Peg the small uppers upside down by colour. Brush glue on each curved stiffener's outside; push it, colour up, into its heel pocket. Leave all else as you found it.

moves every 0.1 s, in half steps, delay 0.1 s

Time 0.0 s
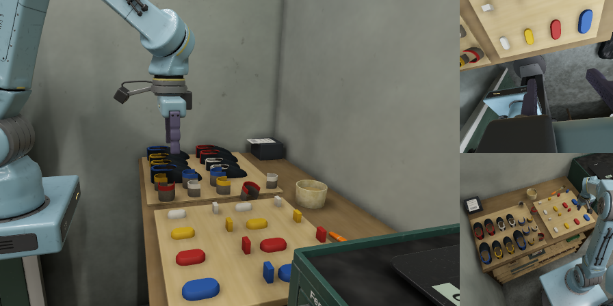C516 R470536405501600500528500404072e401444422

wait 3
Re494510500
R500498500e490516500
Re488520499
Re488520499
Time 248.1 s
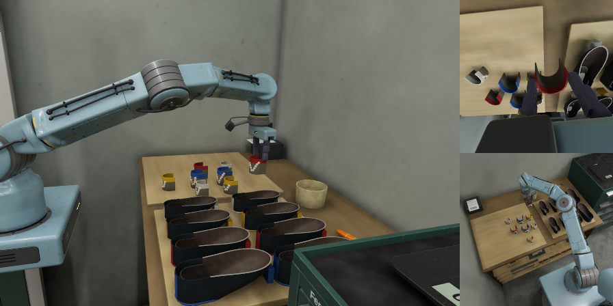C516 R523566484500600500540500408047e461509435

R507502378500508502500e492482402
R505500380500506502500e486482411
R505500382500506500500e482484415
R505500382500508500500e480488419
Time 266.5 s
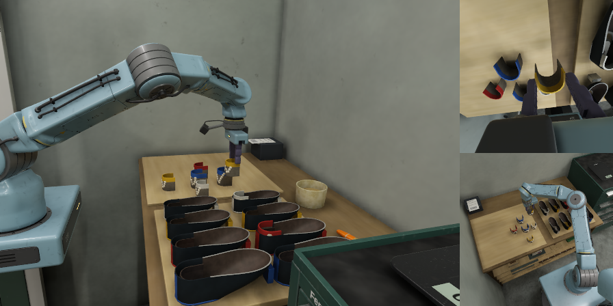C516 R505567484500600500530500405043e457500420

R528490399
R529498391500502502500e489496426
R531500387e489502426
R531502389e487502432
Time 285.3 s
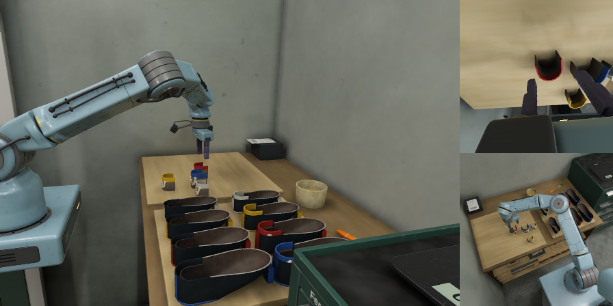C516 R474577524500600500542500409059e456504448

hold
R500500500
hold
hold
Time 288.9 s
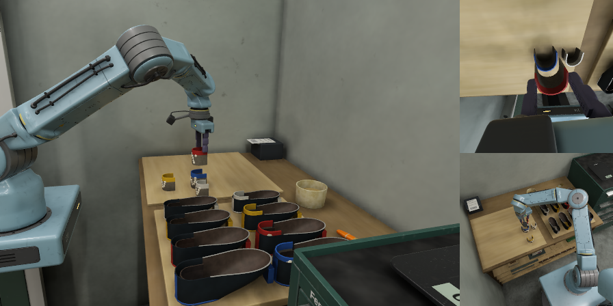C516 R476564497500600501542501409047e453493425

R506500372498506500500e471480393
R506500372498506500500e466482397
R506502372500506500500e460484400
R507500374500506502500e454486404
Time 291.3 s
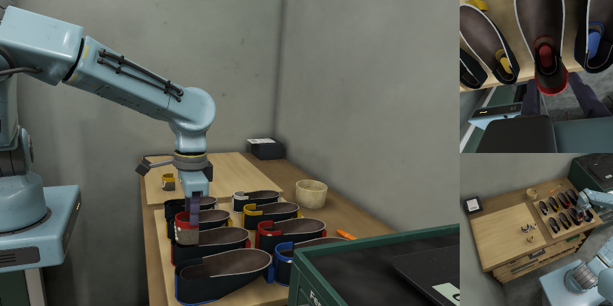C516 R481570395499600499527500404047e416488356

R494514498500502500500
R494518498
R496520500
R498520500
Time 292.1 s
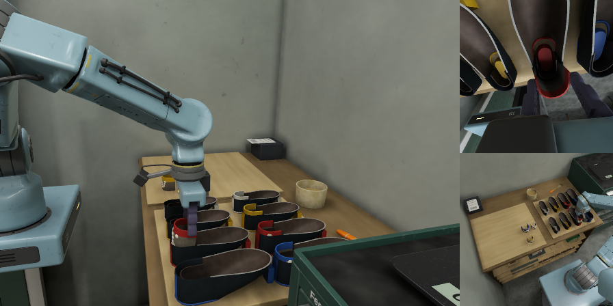C516 R480576394501600498526498404049e418490356

R492538502e509530484
R492534500504500504490
R492528500
hold
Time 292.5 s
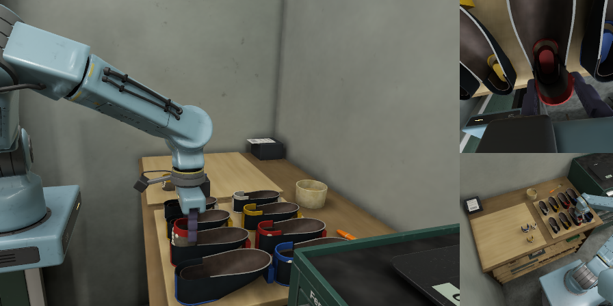C516 R480579395500600499527499404049e419493354

R498518498500502500494
hold
R500498500500500500500
hold
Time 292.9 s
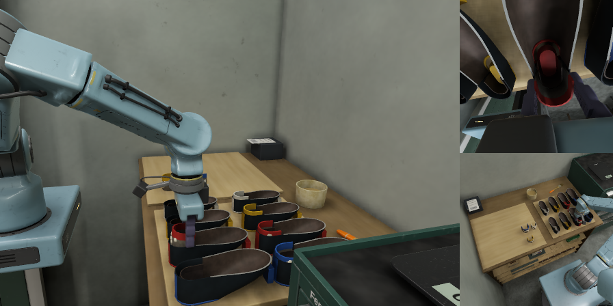C516 R479582394499600499526499403047e419494354

hold
hold
hold
R500498500500500500513
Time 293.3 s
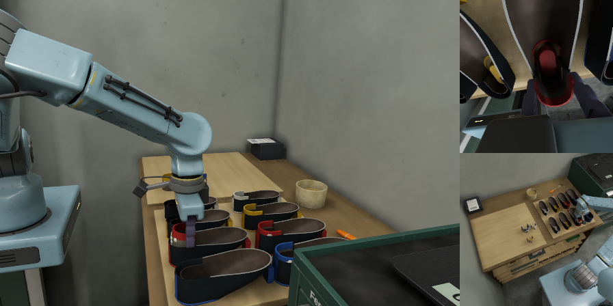C516 R479582394499600499526499403047e419494354

hold
R500498502
R500498504
hold
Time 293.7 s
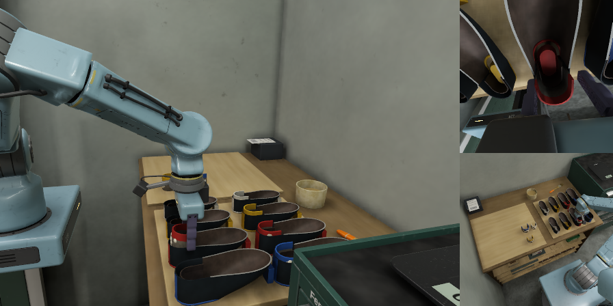C516 R479581395499600499526499403060e419494354

hold
hold
R498500502
R498500504
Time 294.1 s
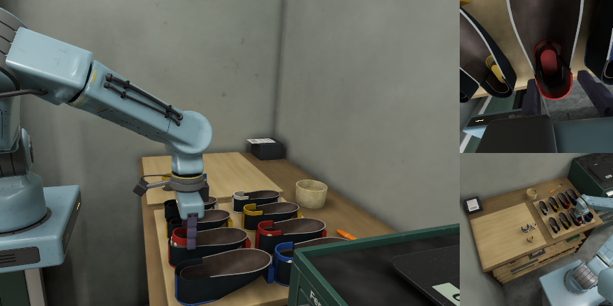C516 R479581395499600499526499403060e419494354

hold
hold
hold
hold
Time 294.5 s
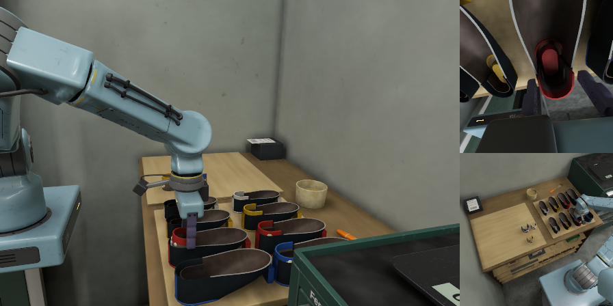C516 R479581395499600499526499403060e420494354

hold
R500480500
R500464498500500500460
R496472494500500500460
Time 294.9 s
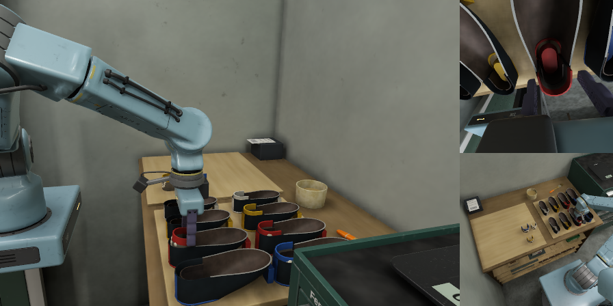C516 R479577395499600499526499403060e418491355

R492492490500500500460
R487500487500500500461
R485500483
R485500481e481502485
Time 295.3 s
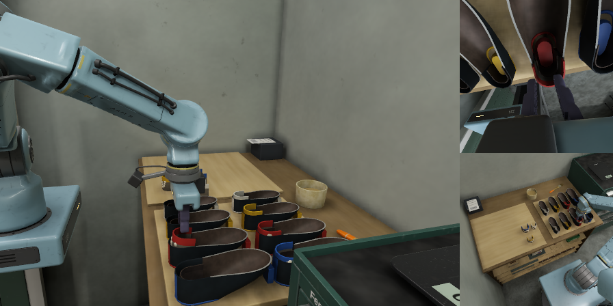C516 R477576392499600499526499403013e415490354

R485502483
R487502485
R489500488
R492504492
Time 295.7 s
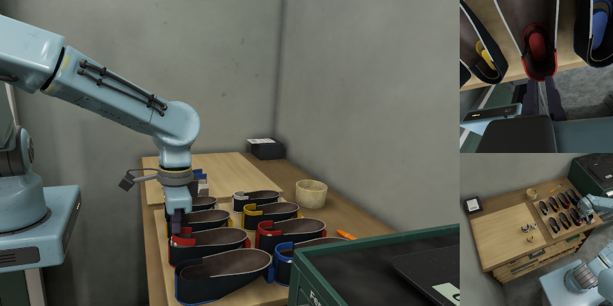C516 R474576389499600499526499403013e412490352

R494510496
R494514498
R494516500
R494520498
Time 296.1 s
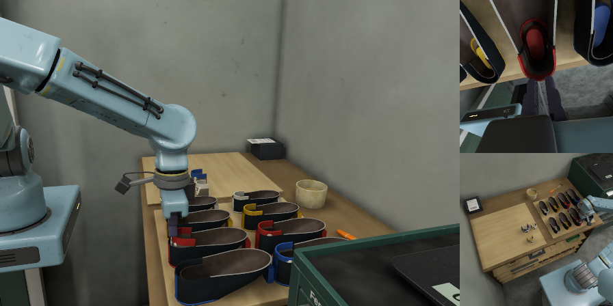C516 R473577389500600499526499403014e411490351

R496524498
R496524498
hold
hold
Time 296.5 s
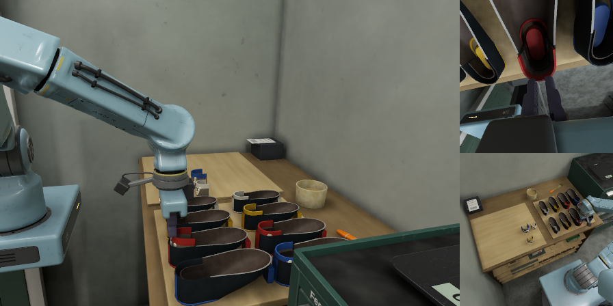C516 R473577389501600498526498403014e411490351

R496518498
R496512498502500504540
R498512502502500502540
R500512504502500502540
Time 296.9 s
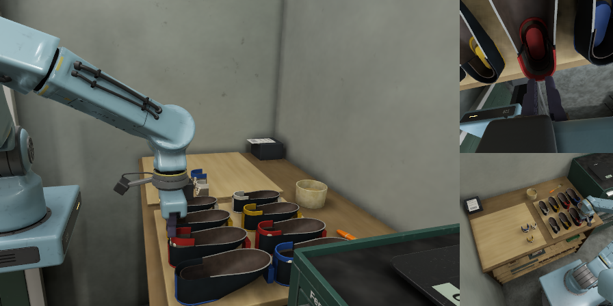C516 R472577389500600499526499403017e410490351

R502512508500500502540
R507510514500500502528
R511510520
R513510521
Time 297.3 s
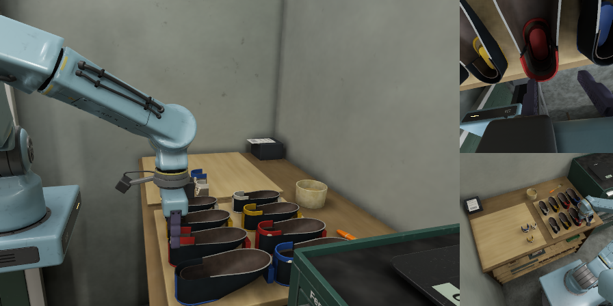C516 R473577391499600499526499403060e412490352

R511510520
R511508518e516512499
R507502512
R504498508
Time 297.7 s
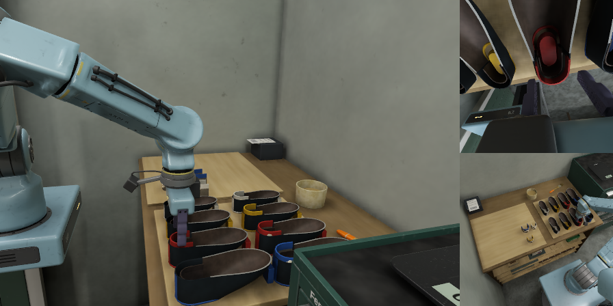C516 R475579395499600499526500403060e415491353

hold
hold
hold
hold
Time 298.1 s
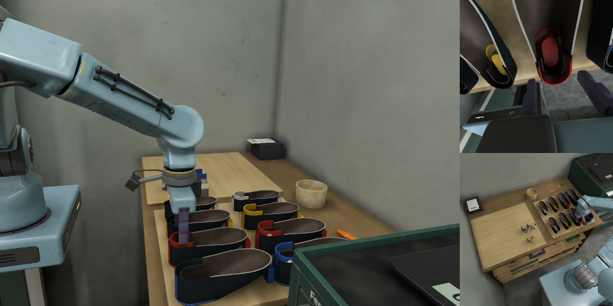C516 R475578395499600499526499403060e416491353

hold
hold
hold
hold
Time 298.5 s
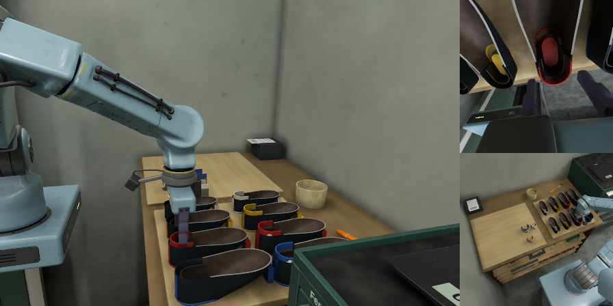C516 R475578395499600499526499403060e416491353

hold
hold
R500484504
R498468510500500500503
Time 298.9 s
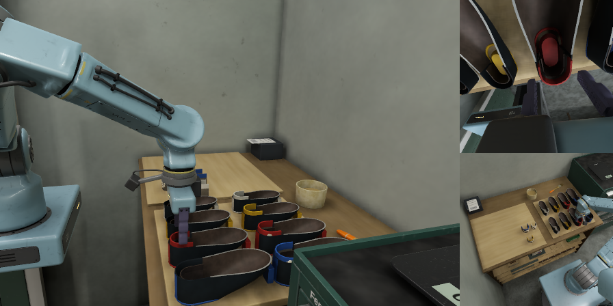C516 R475578395499600499526500403060e416491353

R497476522
R500494540
R501502568500498500500e533502525
R500502594e548502536
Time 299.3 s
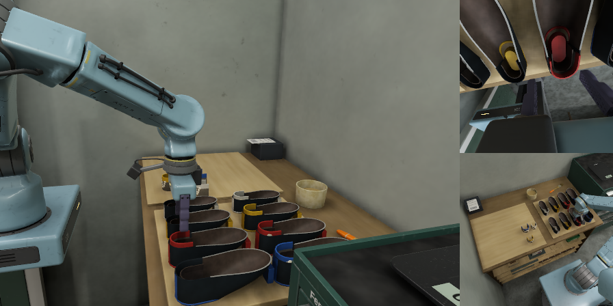C516 R475574405499600499526500404063e419488358

R501502610500496500500e558502550
R501502618e563502559
R499502620500496500500e563504565
R499502620502496498500e561506569
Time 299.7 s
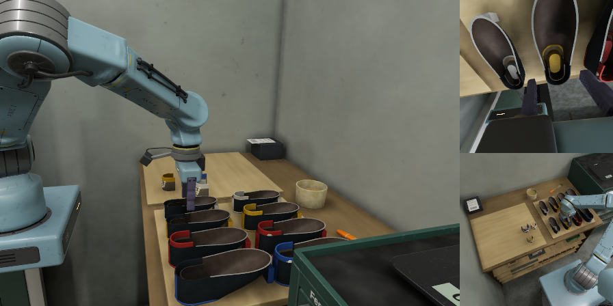C516 R475574430499600499529499404063e432489371

R501502618502496498500e559508576
R501502620500496500500e558510582
R501500620500496500500e554514586
R499500620502496500500e548514588
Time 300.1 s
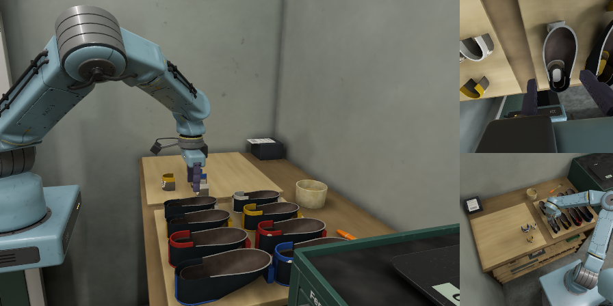C516 R475575457500600499532500405063e445491389

R499500618502496500500e544514592
R501500618e538518596
R501500618500496500500e534522599
R499500614e526522597
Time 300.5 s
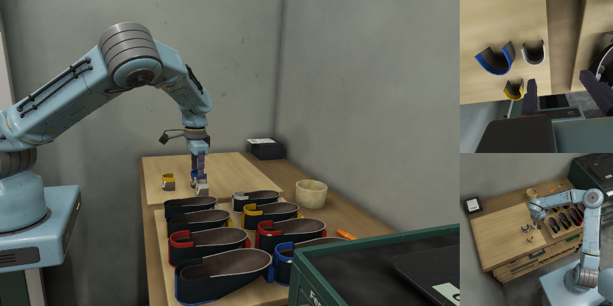C516 R475575480499600500534500406063e452494405

R500504600502498498500e520520587
R500506586e513518574
R501506560e508516554
R500504536e505512532
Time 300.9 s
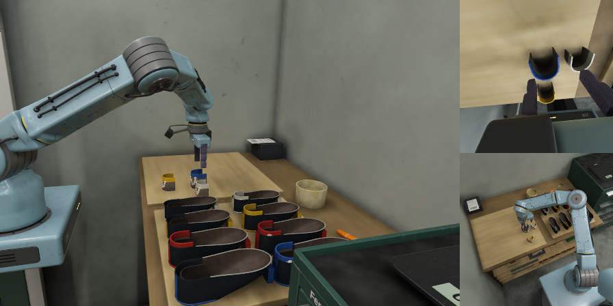C516 R475576502500600500535500406063e457499426

R501502514
R500500504
hold
R500500500
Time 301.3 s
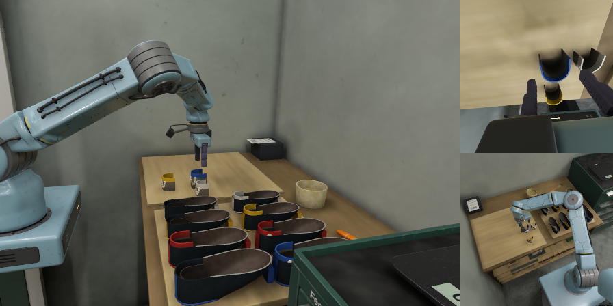C516 R475576504500600500535501406063e457500428

hold
hold
R502518498500498500500
R502534496500496500500
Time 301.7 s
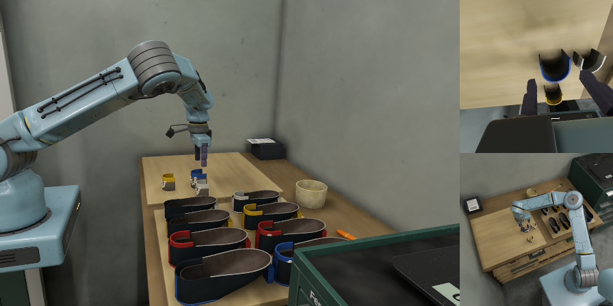C516 R475576504500600501535501407063e457500428

R502538496500496500500
R502530496
R504518496
R504504494
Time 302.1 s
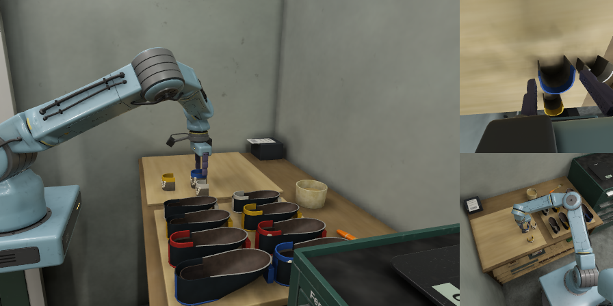C516 R476584503500600501537501407063e459503428

hold
hold
R500500500500500500484
R500500500
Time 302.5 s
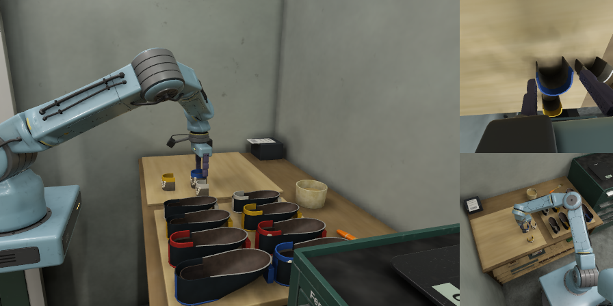C516 R476584502500600501537501407063e459503428

hold
hold
hold
R500500500500500500495
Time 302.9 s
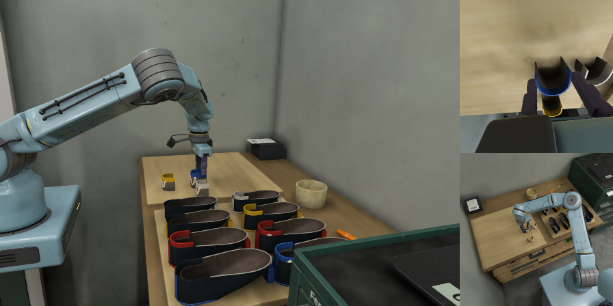C516 R476584502500600501537501407051e459503428

hold
hold
R500488500
R500472500
